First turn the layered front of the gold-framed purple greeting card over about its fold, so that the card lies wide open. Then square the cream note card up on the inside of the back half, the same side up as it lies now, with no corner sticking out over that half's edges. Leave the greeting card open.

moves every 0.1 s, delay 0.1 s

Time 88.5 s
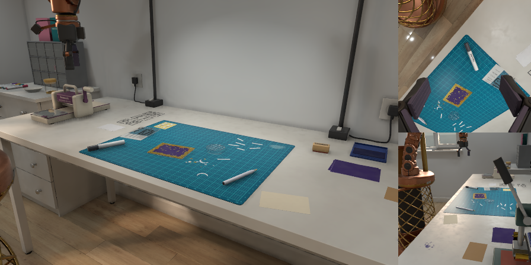C519 R398530493500600500478500598096e383440442

hold
R505502500499495499500
R513505499499487497500
R522510499497478495500
R530513499495471494500
R534515500494467493500
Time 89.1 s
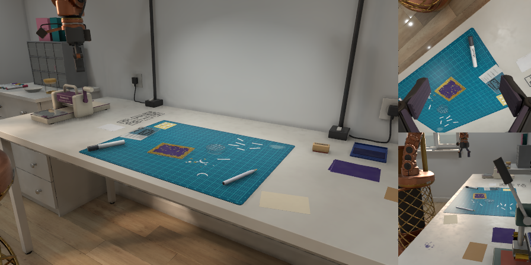C519 R405533493505600497455505589096e385442444

R535514499494466493500
R534513499493466493500
R535513498491466493500
R535513498490466494500
R535514499489467494500
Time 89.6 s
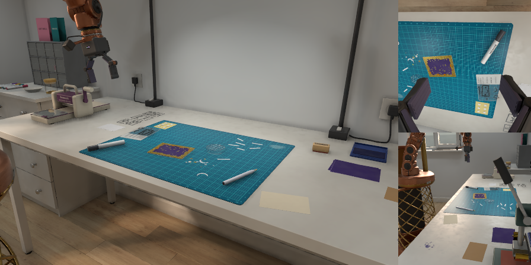C519 R424541492520597491412522543096e392448450

R535513499488467495500
R535512500487467495500
R536513500486467495500
R535514500485468496500
R535513499484469497500
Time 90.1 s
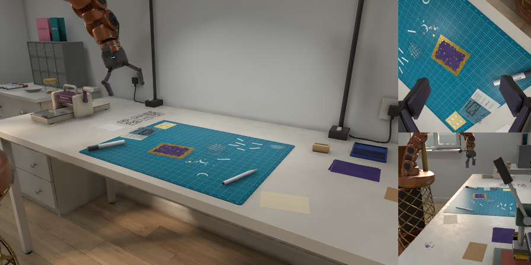C519 R445550492536592483409530471096e400459458

R535513499484469497500
R535514499482469497500
R534514498481469497500
R532512499482472498500
R528510499484477499500
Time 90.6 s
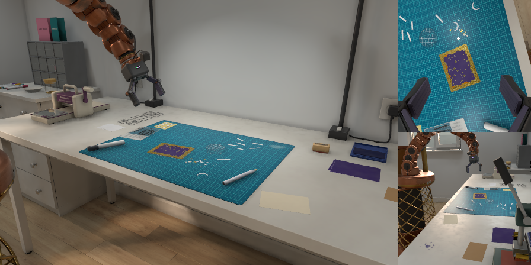C519 R462556491549585478438516423096e405467463

R522508499487482499500
R516505499491487498500
R510502500495492499500
R504501501498496499500
hold
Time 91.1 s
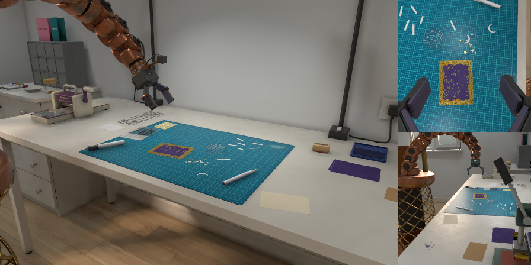C519 R471560491555580476460500408096e409474467

R500499500
hold
hold
R500501500
R500505500
R500512500
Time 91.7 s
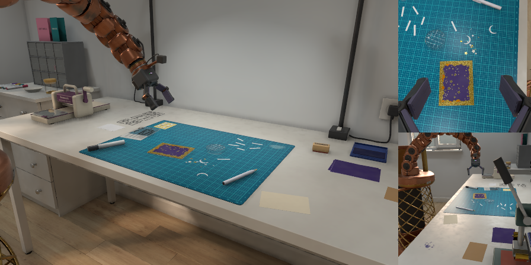C519 R471560491556579476460500408096e409475467

R500511500
Re501509496
Re501506495
Re501506495
Re501506495
Re501506495
Re501506495
Re501506495
Re501506495
Re501506495
Re501506495
Re501506495
Re501506495
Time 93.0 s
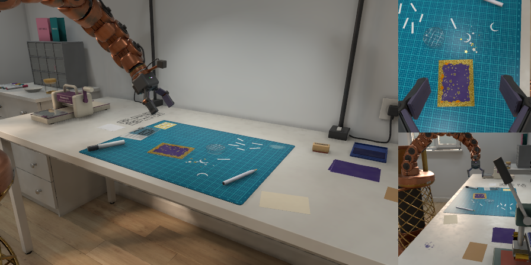C519 R471564491556579476460500408096e409476468

Re501506495
Re501506495
Re501506495
Re501506495
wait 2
R500506498498500495486
R500512496495500488460
R500519494492500483500
R500522492491501479460
R499521493492500480460
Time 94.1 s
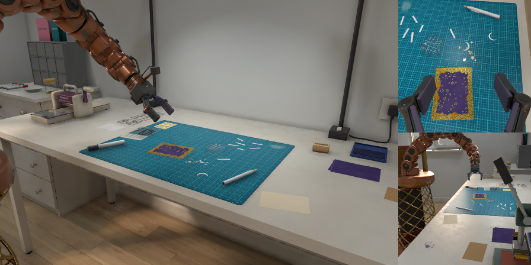C519 R471571488572561468460500408074e400489476

R499517495493500483460
R500514497494500487463
R499509498496500490500
R499505498498500495500
hold
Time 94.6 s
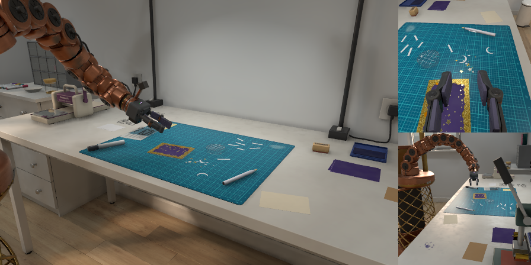C519 R471578487584541464460500408029e394505481

hold
hold
R501505499
R501509499
R500510499500501500500
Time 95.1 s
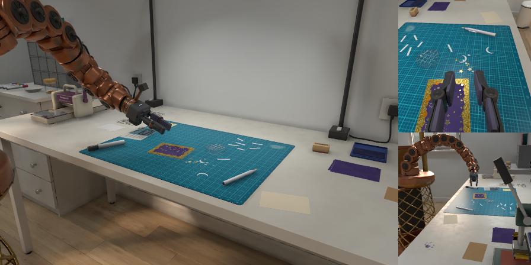C519 R471580487584541464460500408028e394507482

R500508499
R501506499
R500504499
R500504500
R500503500
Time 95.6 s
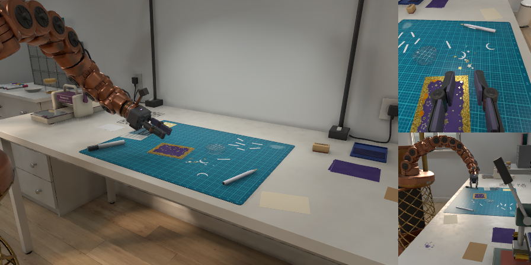C519 R471583487583541463459500409028e395509482

hold
hold
hold
R491469500500499500491
R484443501500499500480
R487454501
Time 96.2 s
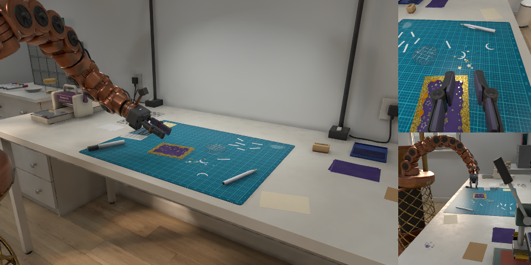C519 R470579487584541463460500408028e393506482

hold
hold
R500500500
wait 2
R500499500
hold
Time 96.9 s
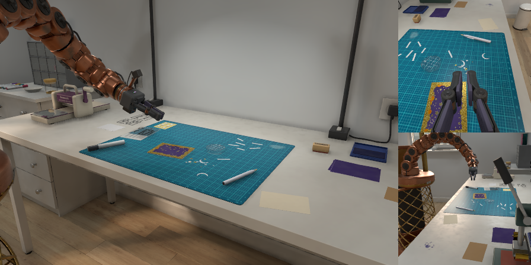C519 R467567487584541464460500408007e388497480

R500497500498500500500
R500494500495500502500
R501490501492500504500
R502488502488499504500
R501487504484498502500
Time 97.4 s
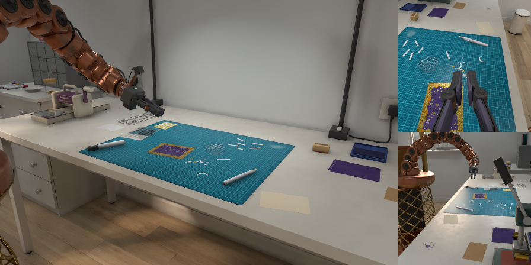C519 R467564487582541460460490409007e389495480

R501486504480497500500
R501485506479495498500
R501486506478493496500
R501487506478492497500
R501488507479493498500
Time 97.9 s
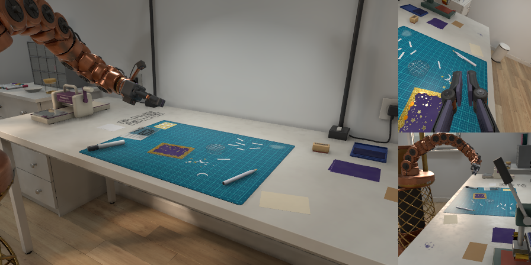C519 R467556491587522456469453417007e387501484

R502488507480494501500
R502489509481495504500
R502489510482496505500
R502490511482496505500
R503491511482496505500
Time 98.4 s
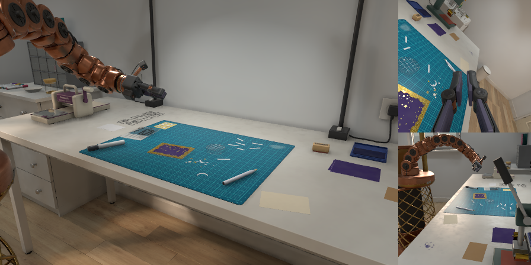C519 R468550495590513458479427434007e386503485

R503492512482497505500
R502493512482497505500
R502495513481497504500
R502496514481497504500
R502497515482497504500
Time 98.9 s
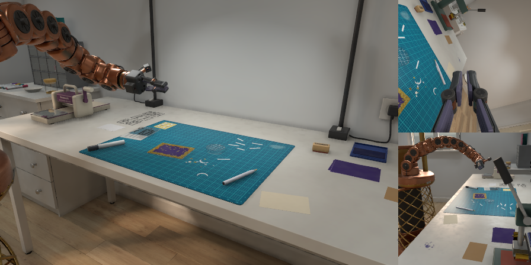C519 R470547502591507459491408463007e387506488

R502497515482498504500
R503500515482499504500
R504501515482499504500
R504502515481499504500
R504503515481499504500
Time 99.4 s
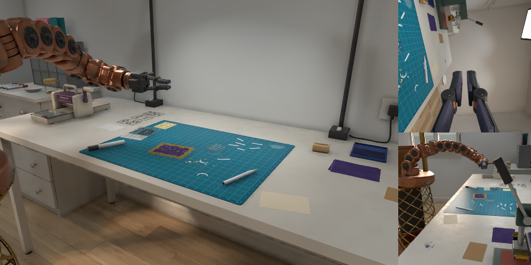C519 R471546510591502459500400496007e389514492

R503505515483499503527e500522510
R502503509489499501500e499514507
R500500503e498504501
hold
R499500500500500500500
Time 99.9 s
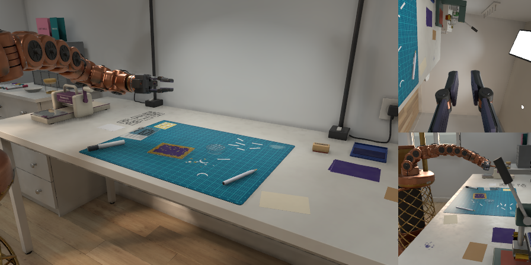C519 R473547515591497460504401516023e390523495

hold
hold
R501500504503498501500
R503501509505497502500
R504503513507496503500
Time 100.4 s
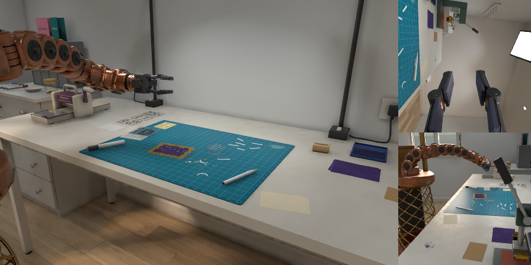C519 R473547517592499461504401514034e390523495

R504506515508495504500
R504507516509495504500
R504510517509495505500
R504513517510494505500
R504514516510493505500
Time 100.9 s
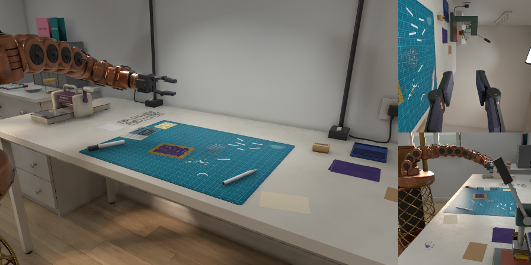C519 R475552526595513470512401497034e391523496

R504512516506492504500
R504510518502491502500
R504507519500490501500
R504504518500490500500
R504501518500490500500
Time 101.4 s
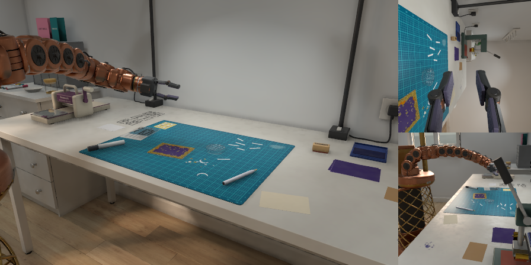C519 R477557535597517484516401494034e393524495

R504500517500491500500
R503498510501494500500
hold
R500498501
hold
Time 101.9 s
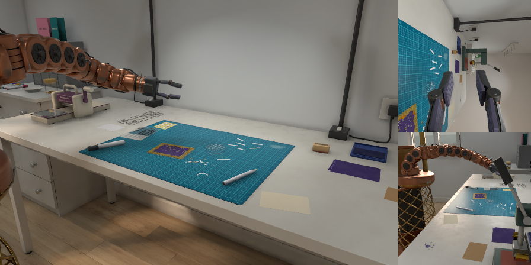C519 R479558541598517494517402495034e394524495

R500500498501500500500
R499504490508503501500
R498510480516506502500
R496516469525510503500
R495518461532513504497
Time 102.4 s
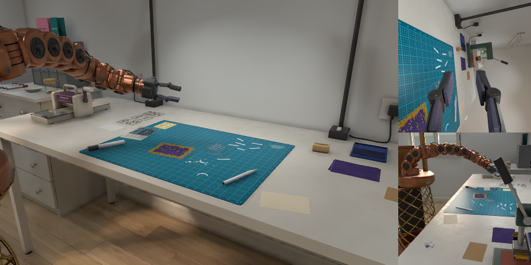C519 R478561535598520492517404478034e394521493

R496519458534516503500
R495521457534518503500
R495520458533519501500
R494519457533520500500
R495522458533521499500e501492496
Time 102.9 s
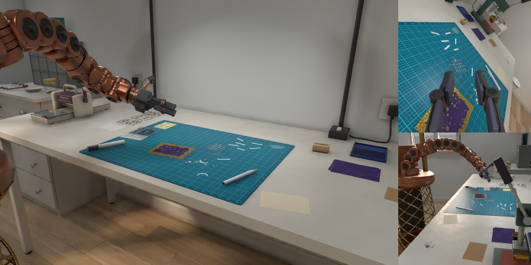C519 R475571513593530480504437422031e393513487

R495521457532522498497
R493521459531522496500
R495521459529522495500
R495525468522518496500
R497529478515512497500
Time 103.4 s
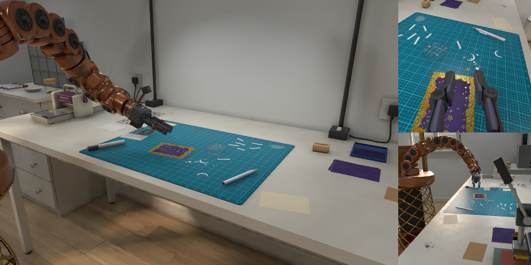C519 R472583491586539466468490406028e395510484

R498529489507507498500
R499523496502503500500
R500512500
hold
R500500500
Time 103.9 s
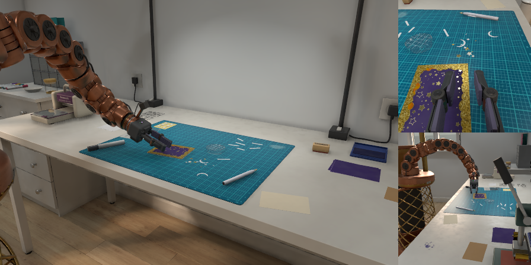C519 R471594487584540463459500409028e397519484

hold
R500501500
R500505499
R500509499
R501510500
R501509500
